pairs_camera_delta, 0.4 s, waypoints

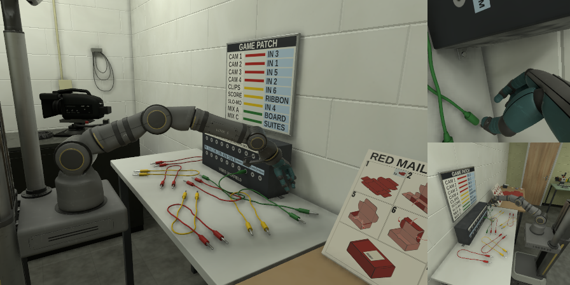R 259 151 986, 33 94 -12, 67 -14 73, 17, tips 13 19 104, 13 60 105, 5 36 62. Base. Camera 459, 1 -97 -24

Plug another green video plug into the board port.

position x=+17 y=+30 z=-6 rotation rx=-4.3 ry=-13.3 rz=-12.7 grip=+1 thumb thumb_x=+0 thumb_y=+0 thumb_z=+0 index index_x=+1 index_y=+0 index_z=+0 middle middle_x=+0 middle_y=+0 middle_z=+0 | base forward=+0 left=+0 turn_left=+0.0
